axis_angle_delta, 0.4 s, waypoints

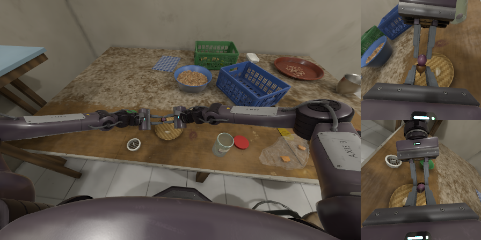R 535 122 140, 22 82 -53, 84 12 53, 20. L 543 160 120, 45 -72 -53, -84 -13 -53, 24. Base. Head 5 52. Camera 130 8 668, 61 5 -79, 9 -100 0

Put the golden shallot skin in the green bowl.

right position: -2.7 -8.5 2.8; rotation: -0.34 0.76 -0.55 21.1; gripper: 1.4
left position: 1.7 7.6 -0.8; rotation: -0.09 0.48 0.87 26.5; gripper: 1.8
base: 0.0 0.0 0.0
